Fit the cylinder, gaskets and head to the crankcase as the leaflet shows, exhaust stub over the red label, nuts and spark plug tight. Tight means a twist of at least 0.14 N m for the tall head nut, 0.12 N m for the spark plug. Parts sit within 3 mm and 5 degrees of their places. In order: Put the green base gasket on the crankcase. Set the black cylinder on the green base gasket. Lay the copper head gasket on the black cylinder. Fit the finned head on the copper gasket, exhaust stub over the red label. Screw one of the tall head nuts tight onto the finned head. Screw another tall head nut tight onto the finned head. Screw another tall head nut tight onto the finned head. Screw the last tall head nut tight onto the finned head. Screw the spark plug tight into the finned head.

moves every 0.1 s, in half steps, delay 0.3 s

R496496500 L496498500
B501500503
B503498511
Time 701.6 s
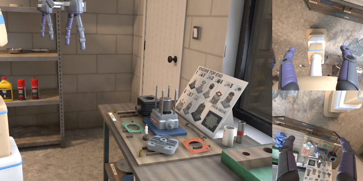C516 R450524475500600500447500585126t500426646i500574647e429432429 L404524549500600500553500415126t500575646i500426647e372445591

R496498503 L496498503 B506497523
B509495534
B512494545
B515492555
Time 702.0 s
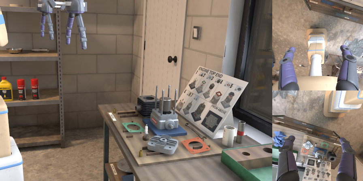C516 R452524478500600500444500583126t500426646i500574647e434432432 L403524551500600500556500417126t500575646i500426647e371445592

B518492564
B520491571
B521490576
B522489581
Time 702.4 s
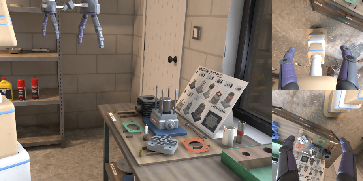C516 R462524494500600500434500575126t500426646i500574647e446432442 L405524560500600500566500425126t500575646i500426647e368445596

B523489584
B523490582
B523490582
B521490577
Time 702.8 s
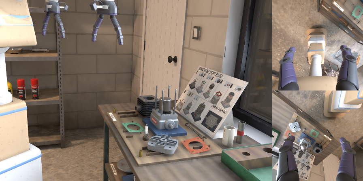C516 R474524523500600500419500559126t500426646i500574647e470432469 L404524574500600500581500441126t500575646i500426647e360445602

B520491573
B519492566
B517492559
B513493548
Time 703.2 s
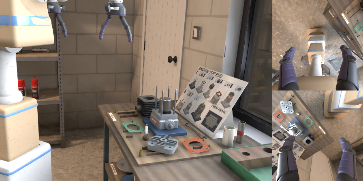C516 R479524555500600500408500539126t500426646i500574647e487432502 L399524589500600500592500461126t500575646i500426647e350445606

B510495540
B507496528
B504498516
hold
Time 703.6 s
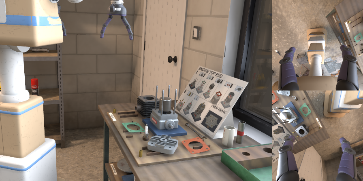C516 R478524578500600500403500524126t500426646i500574647e496432528 L394524599500600500597500476126t500575646i500426647e342445607

hold
hold
hold
hold
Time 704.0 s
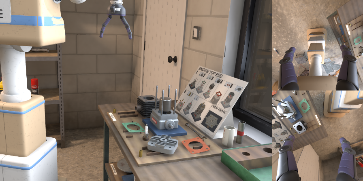C516 R477524583500600500402500520126t500426646i500574647e497432537 L392524601500600500598500480126t500575646i500426647e339445607

hold
hold
hold
R499496497
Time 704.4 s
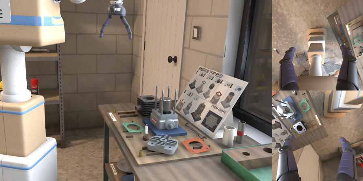C516 R477524583500600500402500520126t500426646i500574647e497432537 L392524601500600500598500480126t500575646i500426647e340445607

R511494497498506499500
R533490493496518498500e498494492
R559482489496530495500e494486483
R585472478494542494500e489482474
R606464465494552494500e489480466
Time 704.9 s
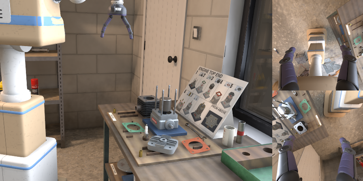C516 R479524583500600499403500523126t500426646i500574647e497432536 L392524601500600500598500480126t500575646i500426647e339445607

R618458451496560495500e487480461
R624450436498566495500e486480456
R623446422500570496500e485482453
R607448413504566497500e487486454
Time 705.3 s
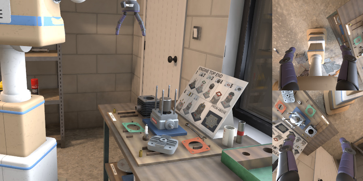C516 R498519578501600495414504552126t500426646i500574647e496429530 L392524601500600500598500480126t500575646i500426647e339445607

R594452408505562498500e487490457
R573460413506552497500e488494464
R551468428504540497500
R528478454502524496500
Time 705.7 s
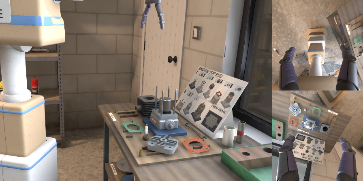C516 R524508560499600497452502588126t500426646i500574647e492425517 L392524601500600500598500480126t500575646i500426647e339445607

R510488478501512498500
hold
hold
R496498498
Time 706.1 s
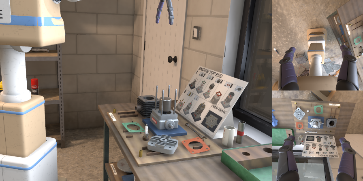C516 R532504550500600500470500595126t500426646i500574647e491425512 L392524601500600500598500480126t500575646i500426647e339445607

hold
hold
hold
R493494496
hold
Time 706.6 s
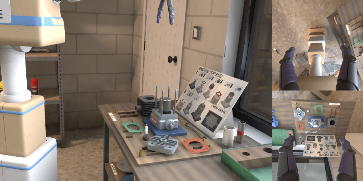C516 R532504550500600500471500596126t500426646i500574647e491425512 L392524601500600500598500480126t500575646i500426647e339445607

hold
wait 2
R496500498 L496502498
R495508497e506516506 L496510498e505514498
R495520497e507530504 L496522498e505526498
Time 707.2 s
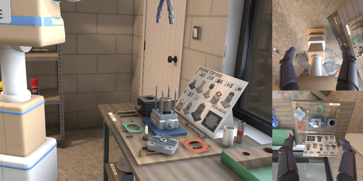C516 R532503550500600500471500596126t500426646i500574647e490425511 L392524601500600500598500480126t500575646i500426647e339445607

R496532498e507542504 L496532498e504536497
R498540499e507548504 L496540498e504542497
R496548498e510554503 L496548498e505550498
R495552497e512558500 L496554498e506554501
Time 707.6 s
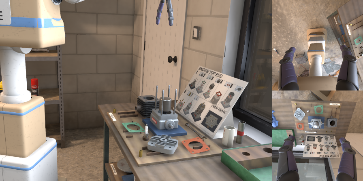C516 R532506549500600500471500596126t500426646i500574647e491428511 L392527601500600500598500480126t500575646i500426647e339448608

R495548497e510554503 L497548496e504550500
R496540498e506548506 L496542495e504544497
R497538496e503546506 L495540497e504544497
R496540498e506548506 L496542498e504546497
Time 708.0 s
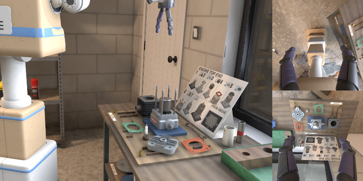C516 R532516550500600500471500596126t500426646i500574647e492438510 L392537601500600500598500480126t500575646i500426647e340457608

R496542498e506550506 L496542498e505546498
R496544498e506550506 L496544498e505546498
R496544498e506550506 L496544498e505546498
R496540498e504548505 L496540498e505546498
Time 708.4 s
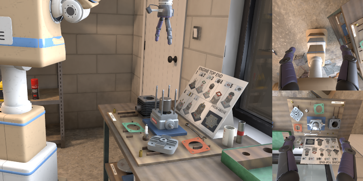C516 R532525549500600500471500596126t500426646i500574647e493448510 L392547601500600500598500480126t500575646i500426647e340467608

R496538498e504548505 L496540498e505546498
R495540497e504548505 L496540498e505544498
R495542497e504550505 L497542496e505546498
R496542498e505550507 L497544496e505546498
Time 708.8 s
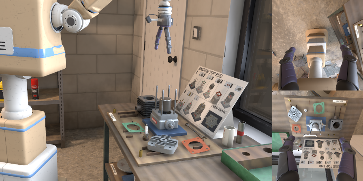C516 R532536550500600500471500596126t500426646i500574647e494461510 L392557601500600500598500480126t500575646i500426647e340479608

R498542499e505550507 L496544498e504546500
R496542498e505548507 L496542498e504546500
R496540498e504548505 L498540499e504546500
R496542498e504550505 L496544498e504546500
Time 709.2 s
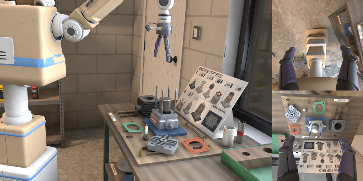C516 R532544550500600500471500596126t500426646i500574647e494468510 L392565601500600500598500480126t500575646i500426647e340486609

R496538498e504548505 L496540498e504544500
R497532496e502544508 L496532498e504540497
R497520496e502534508 L498520499e504530497
R496510498e503520506 L496510498
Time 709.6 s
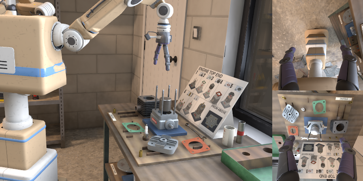C516 R532555550500600500471500596126t500426646i500574647e494480509 L392576601500600500598500480126t500575646i500426647e340498609

R496500498e504508505
hold
hold
R493498501500496500500t500501500i500499500
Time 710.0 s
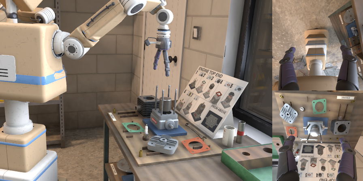C516 R532558550500600500471500596126t500426646i500574647e494485510 L392580601500600500598500480126t500575646i500426647e340501609

R467498509500482500500t500512500i500488500e488488500
R436496522501464503500e473472494
R402496533503446504500t500510499i500490499e471470491
R385500539503434506500t500507499i500490499e481484489
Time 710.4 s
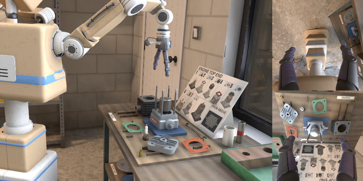C516 R532559550500600500470500596126t500426646i500573647e494485510 L392580601500600500598500480126t500575646i500426647e340501609

R375506541503426506500t500506500i500489500
R377516537505424507500t500506500i500488500e510512494
R394540519507426508500t500506500i500495500e526530489
R414568498507426508500t500507500i500495500
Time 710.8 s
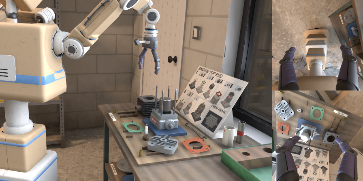C516 R515559556498600500440499580103t500440646i500559647e489480507 L392580601500600500598500480126t500575646i500426647e340501609

R465588469508426507500t500508500i500495500
R511598447509428505500t500499500
R537602438511428506500t500509500i500479498
R543602439509428505500t500502500i500499500
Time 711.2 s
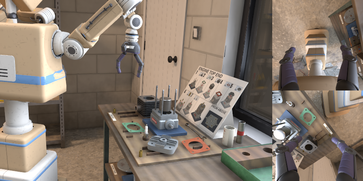C516 R492570560493600501405493532083t500449646i500548647e495488504 L392580601500600500598500480126t500575646i500426647e340501609

R540606444508428502500t500503500e516532493
R531606456509438500500e518528508
R522596469505462498500
R512574482502486496500
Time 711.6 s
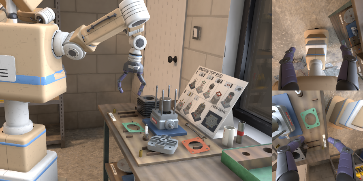C516 R499591548487599503403488481067t500455646i500538646e499499497 L392580601500600500598500480126t500575646i500426647e340502609

R503542490
R500514496
hold
R498496499500500500500
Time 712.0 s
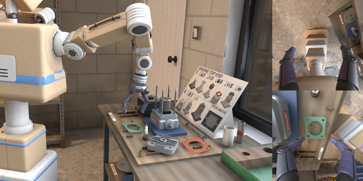C516 R503608543486599503410488458074t500454646i500544647e503504499 L392580601500600500598500480126t500575646i500426647e340502609

hold
hold
hold
hold
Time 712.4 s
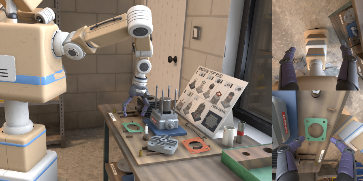C516 R503611543487599503410489458074t500454646i500544647e503505500 L392580601500600500598500480126t500575646i500426647e340502609

hold
R499496502
hold
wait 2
R497516496
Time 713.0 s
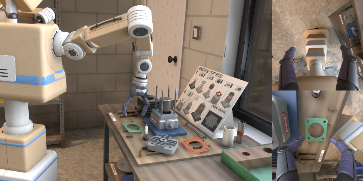C516 R504610543486599503410489458074t500454646i500544647e503505500 L392580601500600500598500480126t500575646i500426647e340502609

R496538495
R497550496
R499550497
R497540496
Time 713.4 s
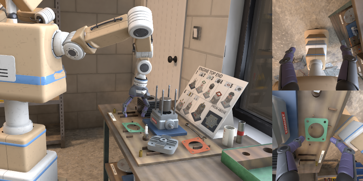C516 R503614543486599503410489458074t500454646i500544647e505507501 L392580601500600500598500480126t500575646i500426647e340502609

R496528498
R496512498
hold
hold
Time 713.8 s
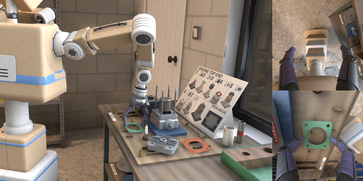C516 R504623543486599503410489458074t500454646i500544647e507512503 L392580601500600500598500480126t500575646i500426647e340502609

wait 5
R496498498
hold
hold
R498498499
hold
hold
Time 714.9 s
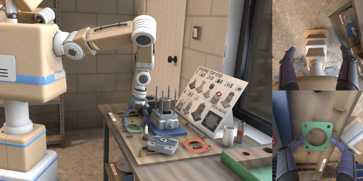C516 R503624543486599503410489458074t500454646i500544647e508513504 L392580601500600500598500480126t500575646i500426647e340502609

hold
Rt500501500
hold
hold
R496498498
hold
hold
R498498499
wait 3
Rt500505500i500495500
hold
Rt500505500i500495500
Rt500505500i500495500
Rt500499500i500495500
Rt500499500i500499500
